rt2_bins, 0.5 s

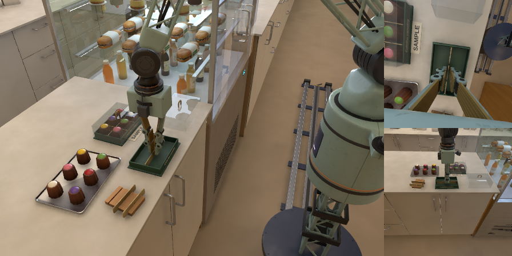R 687 300 39, 0 0 -100, -100 -3 0, 11. Base. Camera 282 1014 748, 27 -74 -61, -94 -35 1

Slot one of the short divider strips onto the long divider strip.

0 128 129 139 128 128 128 229 128 128 128
